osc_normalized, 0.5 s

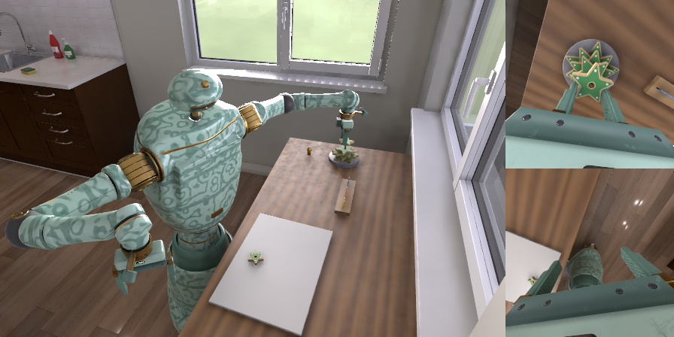R 363 -396 222, 0 -1 -100, -50 -86 1, 110. L 262 733 117, 1 0 -100, 63 -78 0, 43. Base. Camera 955 -594 943, -58 58 -56, 72 69 -4

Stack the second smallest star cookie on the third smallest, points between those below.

[0.000, 0.000, 0.000, 0.000, 0.000, 0.000, -1.00, 0.002, -0.001, -0.209, 0.000, 0.000, 0.000, 0.26, 0.000, 0.000, 0.000]
